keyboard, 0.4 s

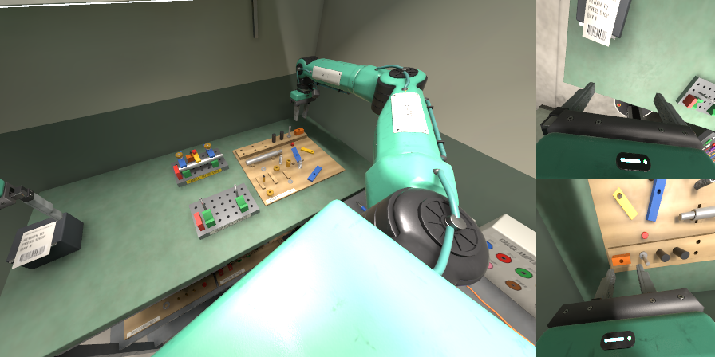R 156 444 791, 0 100 0, -87 0 -50, 40. L -510 345 161, 0 100 0, 77 0 64, 110. Base. Head -40 48. Camera 1438, 0 75 66, 100 0 0

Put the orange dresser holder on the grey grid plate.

R> d6 f16 w10 e1
